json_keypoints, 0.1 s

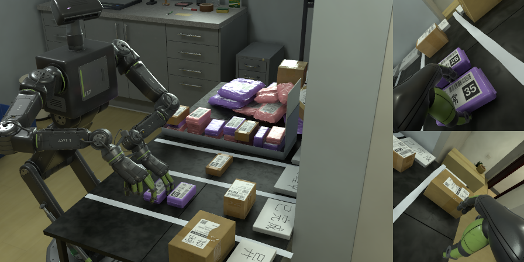R 558 -327 187, 8 1 -100, 99 9 8, 84, tips 15 -3 125, 23 96 125, 6 96 125, -10 40 66, -21 39 59. L 441 -70 21, 8 1 -100, -99 -9 -8, 65, tips 15 -8 124, 23 -88 125, 6 -88 125, -10 -42 56, -22 -42 51. Base. Camera 1407 -1339 1073, -47 76 -45, 85 52 -2
{"right": {"points": [548.5, -328.1, 306.4, 506.6, -331.6, 182.6, 609.5, -322.2, 191.0], "thumb": [15.3, -2.6, 124.8], "index": [23.4, 96.1, 125.1], "middle": [6.3, 96.0, 125.1], "ring": [-9.8, 40.3, 66.0], "little": [-21.5, 38.7, 59.2]}, "left": {"points": [431.3, -71.2, 140.8, 398.3, -73.7, 17.9, 482.7, -66.2, 24.5], "thumb": [14.7, -8.0, 124.2], "index": [23.2, -88.0, 125.4], "middle": [6.2, -88.0, 125.0], "ring": [-10.1, -42.3, 56.1], "little": [-21.8, -41.7, 51.3]}, "base": [0.0, 0.0, 0.000]}

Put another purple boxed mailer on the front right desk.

{"right": {"points": [549.5, -328.2, 305.6, 507.2, -331.7, 181.9, 610.3, -322.3, 190.0], "thumb": [15.5, -2.6, 124.8], "index": [23.2, 96.8, 125.8], "middle": [6.3, 95.8, 125.1], "ring": [-9.9, 40.2, 66.1], "little": [-20.9, 38.8, 59.4]}, "left": {"points": [431.5, -70.3, 131.1, 404.9, -71.6, 8.9, 475.0, -65.5, 14.0], "thumb": [17.5, -43.0, 117.6], "index": [22.5, -70.8, 124.4], "middle": [5.5, -69.8, 122.1], "ring": [-10.2, -42.5, 55.7], "little": [-21.4, -41.7, 51.4]}}
